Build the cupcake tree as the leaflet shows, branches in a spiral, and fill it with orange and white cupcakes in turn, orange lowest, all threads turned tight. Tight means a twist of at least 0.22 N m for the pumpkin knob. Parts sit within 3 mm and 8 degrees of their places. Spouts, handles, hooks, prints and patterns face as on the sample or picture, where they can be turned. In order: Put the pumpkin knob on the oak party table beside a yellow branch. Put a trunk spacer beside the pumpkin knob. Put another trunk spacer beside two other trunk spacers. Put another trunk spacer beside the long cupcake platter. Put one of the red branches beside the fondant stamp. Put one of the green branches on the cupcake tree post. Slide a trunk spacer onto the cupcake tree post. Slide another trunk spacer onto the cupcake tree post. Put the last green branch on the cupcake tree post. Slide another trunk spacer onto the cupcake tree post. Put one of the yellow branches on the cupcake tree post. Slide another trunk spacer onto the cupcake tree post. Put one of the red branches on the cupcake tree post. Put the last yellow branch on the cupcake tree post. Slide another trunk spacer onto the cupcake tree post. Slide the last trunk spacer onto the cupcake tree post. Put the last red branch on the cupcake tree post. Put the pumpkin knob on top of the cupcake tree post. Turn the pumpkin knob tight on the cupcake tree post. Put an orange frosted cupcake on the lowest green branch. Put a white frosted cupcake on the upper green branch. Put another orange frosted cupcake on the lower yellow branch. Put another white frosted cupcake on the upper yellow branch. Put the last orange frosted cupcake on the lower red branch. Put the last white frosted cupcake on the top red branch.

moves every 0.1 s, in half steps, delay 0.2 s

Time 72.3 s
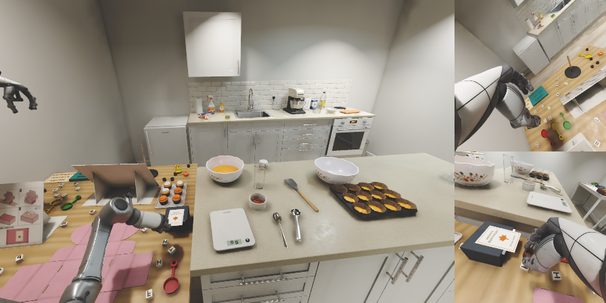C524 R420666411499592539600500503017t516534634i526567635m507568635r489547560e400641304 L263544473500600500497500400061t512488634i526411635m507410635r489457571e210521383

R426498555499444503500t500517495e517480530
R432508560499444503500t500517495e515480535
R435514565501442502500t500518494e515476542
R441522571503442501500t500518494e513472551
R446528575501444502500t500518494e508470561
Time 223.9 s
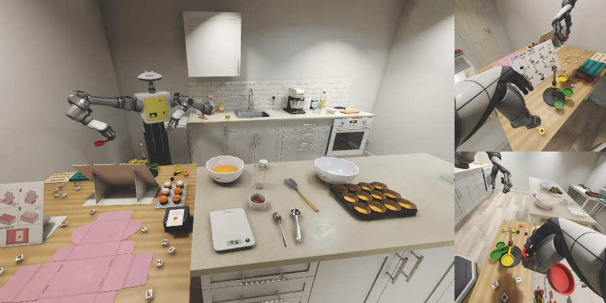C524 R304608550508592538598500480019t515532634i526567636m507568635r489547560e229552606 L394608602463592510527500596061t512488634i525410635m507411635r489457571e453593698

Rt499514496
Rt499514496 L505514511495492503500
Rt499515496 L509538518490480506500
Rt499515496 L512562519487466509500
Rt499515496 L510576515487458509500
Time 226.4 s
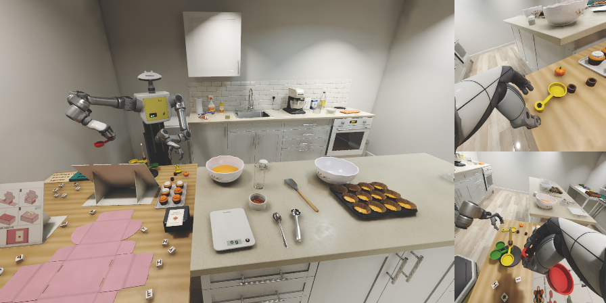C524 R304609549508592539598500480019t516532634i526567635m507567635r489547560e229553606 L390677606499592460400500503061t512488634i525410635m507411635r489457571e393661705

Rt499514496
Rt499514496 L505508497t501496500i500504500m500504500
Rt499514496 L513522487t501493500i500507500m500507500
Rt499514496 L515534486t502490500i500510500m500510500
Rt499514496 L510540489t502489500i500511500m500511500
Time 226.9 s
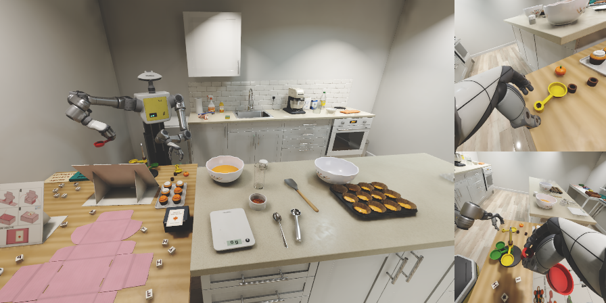C524 R304608549508592539598500480019t516532634i526567635m507567635r489547560e229553606 L391679605500592461400500502058t512487634i525412636m507413635r489457571e393661704

Rt499514496 L506542494t502490500i500511500m500511500e501500502
Rt499514496 L503542501t502490500i500511500m500511500e502500503
Rt499514496 L502530503t502490500i500505500m500505500
Rt499514496 L500512504t501497500i500506500m500505500
Rt499514496 L499500503t501497500
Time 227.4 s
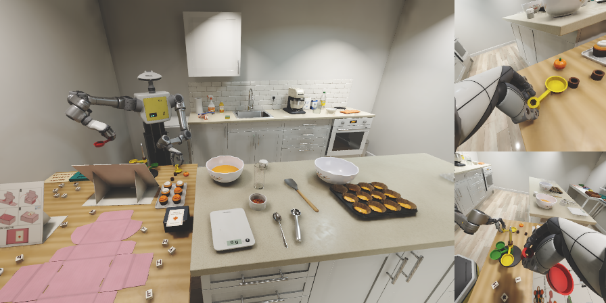C524 R304608549508592539598500480019t516532634i526567635m507567635r489547560e229552606 L393689602500592461400500502029t515473634i525427636m507428636r489457571e393661705

Rt499514496 Lt500496499i500504499m500503499
Rt499514496 Lt501486496i499506498m500506498r500500497
Rt499514496 L500476504t502480493i498509496m499508496
Rt499514496 L503440508498502501500t501485495i499508497m499506497r500500497
Rt499514496 L506414513491512501500t501488497i499509498m500507498r500500497e527494502
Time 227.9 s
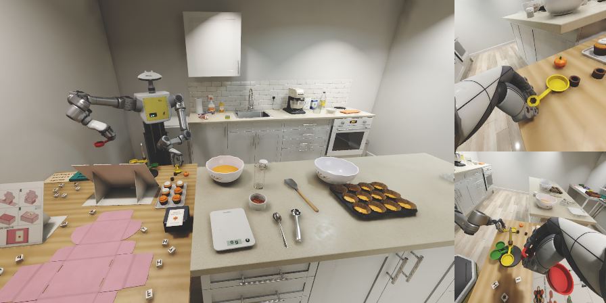C524 R304609549508592539598500480019t516532634i526567635m507567635r489547560e229552605 L393691602500592461400500502019t516467634i526431636m507432635r489457570e393661705

Rt499514496m499493497 L511408517484524501500t501486496i499510497m500508497r500500497e548498519
Rt499514496 L498418508482536502500t501483495i498512497m500509497r500500497e551498524
Rt499514496 L476436489483546504500t502480494m499510496r500499497e552490514
Rt499514496 L453440471488546503500t502480494r500499497e556468483
Rt499514496 L437430457494538502500t501482494m500509496r500499497e554444447
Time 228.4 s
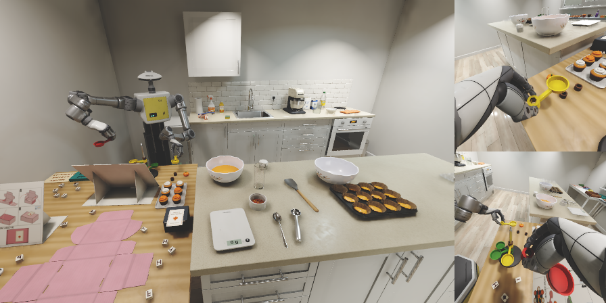C524 R304608549508592539598500480019t516532634i526567635m506567635r489547560e229552606 L392669604489587452403500523018t516467634i526432635m507433635r489456565e402661709

Rt499514496 L431422452500530500500t501483495i499511497m500508497e544424420
Rt499514496 L428414451504526500500t501485496i499510497r500499498e546402404
Rt499514496 L429410453506524498500t501486496i499509497m500507497e547378399
Rt499514496 L430410454505520497500t501487496r500498499e536364401
Rt499514496 L432410453505518497500t500488497i498507498m500506498e514362408
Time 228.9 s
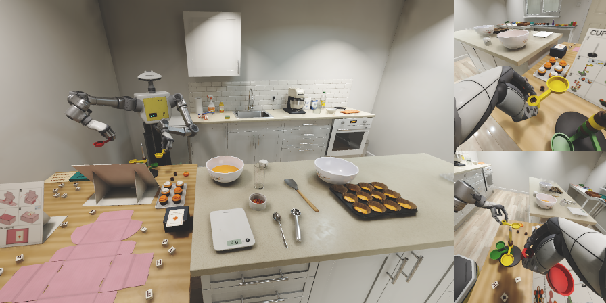C524 R304609549508592539598500480019t516532634i526567635m506567635r489547560e229553606 L376652593475586456414500550018t516467634i526432636m507433635r489455561e415645694

Rt499514496 L429410453507518496500t500489497m499505498e485380417
Rt499514496 L427410452507518496500t500489497e461392425
Rt499514496 L425414450507516496500t501489497e454388432
Rt499514496 L431430456507514496500t500489497e448408445
Rt499514496 L444454465506512494500t500488497e446440461
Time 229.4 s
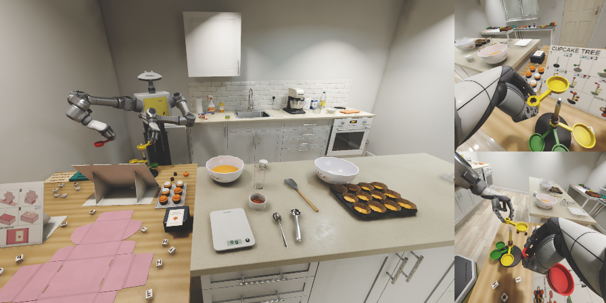C524 R304608549508592539598500480019t516532634i526567635m506567635r489547560e229553606 L354626578471590467425500566019t516468634i525431636m506433635r489453560e415611670

Rt499514496 L464474478502508496500t500488497
Rt499514496 L486488493t500488497
Rt499514496 Lt500488497
Rt499514496 Lt500488497
Rt499514496 Lt500488497
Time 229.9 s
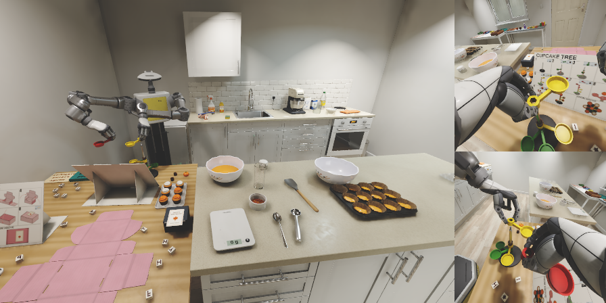C524 R304608549508592539598500480019t516532634i526567635m506567635r489547560e229553606 L343618572473592473430500572019t516468634i525431636m506433635r489453560e404596661

Rt499514496 Lt500489497
Rt499514496 L499500503t500489497
Rt499514496 L502510506497498502500t500489497
Rt499514496m500493497 L503520508496494500500t500489497
Rt499514496 L504524507t500489497
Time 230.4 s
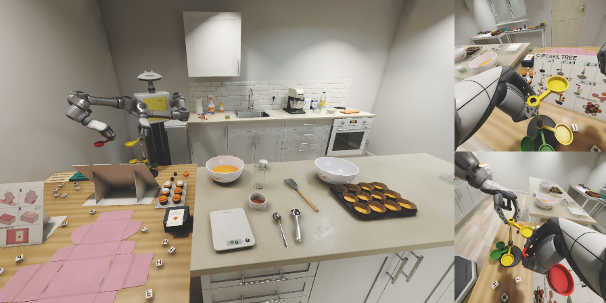C524 R304608549508592539598500480019t516532634i526567635m506567635r489547560e229553606 L343619572472592472430500571019t516468634i525431636m506433635r489453560e404596661

Rt499514496 L500524504t500489497
Rt498514496 L499524503t500489497
Rt498514496 L500524504t500489497
Rt498514496 L502526503t500489497
Rt498514496 L502528503t500489497
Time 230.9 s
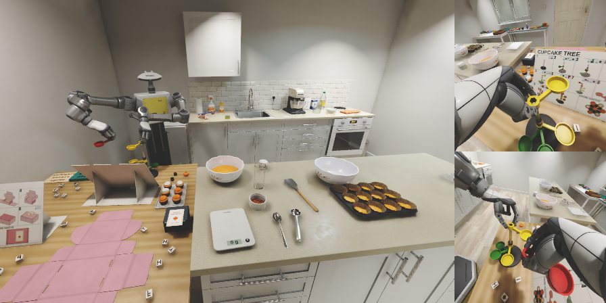C524 R304608549508592539598500480019t515532634i526567635m506567635r489547560e229553606 L343626572473592470428501570019t516468634i525431636m506433635r489453560e404601662

Rt498514496 L500534504t500489497e498514504
Rt498514496 L500546504t499489497e496520505
Rt498514496 L502568503t499489497e495534510
Rt498514496 L502582503t499489497e495542515
Rt498514496 L500572504t499489497
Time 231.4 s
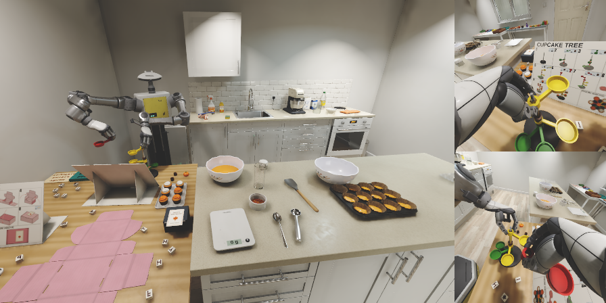C524 R304608549508592539598500480019t515532634i526567635m506567635r489547560e229552606 L343637572473592470428501570019t516468634i525431636m506433635r489453560e405606664

Rt498514496 L502552503t499489497
Rt498514496 L502526503t499489497
Rt498514496 L500508504t499488497
Rt498514496 Lt499488497
Rt498514496 Lt499488497
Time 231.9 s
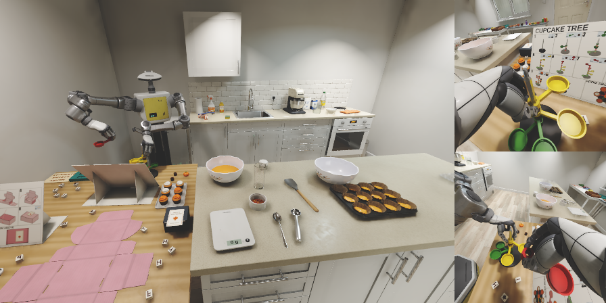C524 R304608549508592539598500480019t515532634i526567635m506567635r489547560e229552606 L343652572473592470428501570019t516468634i525432636m506433635r489453560e403615667

Rt498514496 Lt499488497
Rt498514496 Lt499488497
Rt498514496 Lt499493498i500505499m500503499
Rt498514496 Lt500499500i500501500m500501500
Rt498514496 Lt500501500i500499500m500499500
Rt498514496m500493497
Rt498514496 L501498502t500501500i499499500m500498500
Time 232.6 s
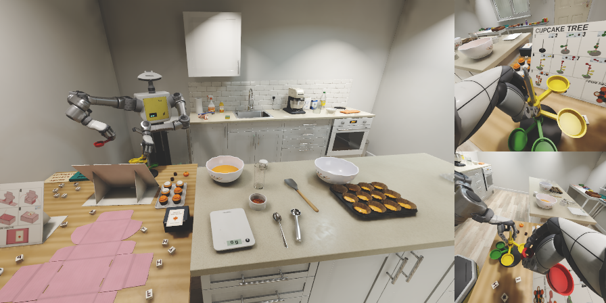C524 R304608549508592539598500480019t515532634i526567635m506567635r489547560e229552606 L343652572473591470428502570020t515468634i526431636m506433635r489453560e403615667

Rt498514496 Lt500501500i500499500m500498500
Rt498514496 Lt499504500i500496500m500496500
Rt498514496 Lt499508500i500492500m500492500r500502504
Rt498514496 Lt498510500i500490500m500489500r500501505
Rt498514496 Lt498511500i500489500m500488500r500501506
